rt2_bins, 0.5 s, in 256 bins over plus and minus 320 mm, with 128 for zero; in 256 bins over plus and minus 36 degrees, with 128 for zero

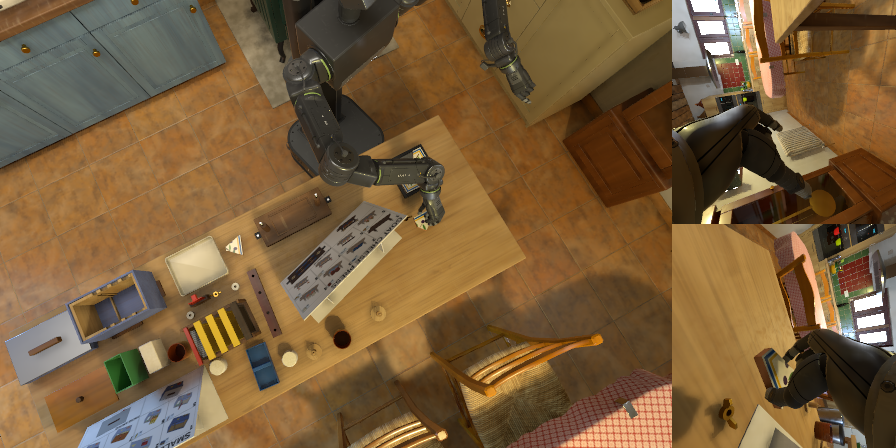R 628 -174 945, 1 -42 -91, 100 1 1, 24, tips 13 14 104, 13 66 105, 6 37 55, -8 34 49, -18 34 44. L 546 386 991, 44 63 -64, -82 57 0, 54, tips 12 7 104, 12 -85 105, 5 -36 62, -8 -34 55, -18 -33 50. Base. Camera 597 -561 2203, -13 12 -98, 68 73 0

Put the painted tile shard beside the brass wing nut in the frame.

0 110 135 135 128 129 200 226 128 128 128 128 128 128 128 128 127 128 128 127 128 128 128 128 128 128 128 128 128 83 128 128 128 128 128 128 128 128 128 128 128 128 128 128 128 128 128 128
